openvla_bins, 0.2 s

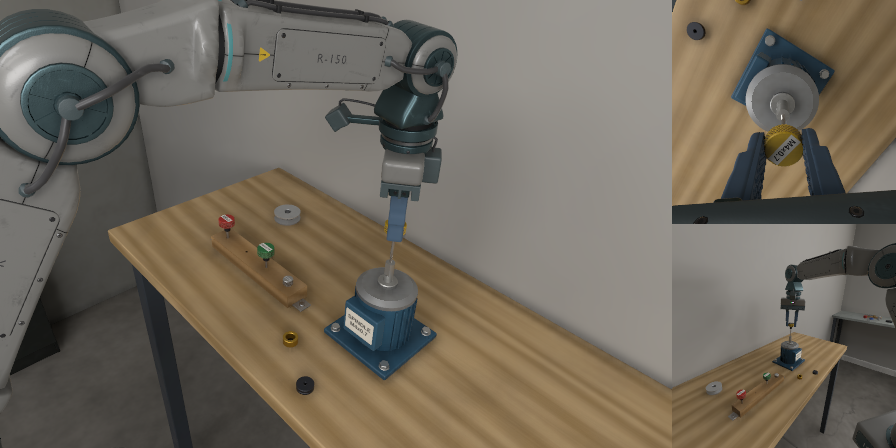R 82 1 663, -3 83 56, 17 -55 82, 28. Base. Camera 1437, 5 -83 -55

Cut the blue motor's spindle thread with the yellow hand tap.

128 128 128 131 53 79 0 128 128 128
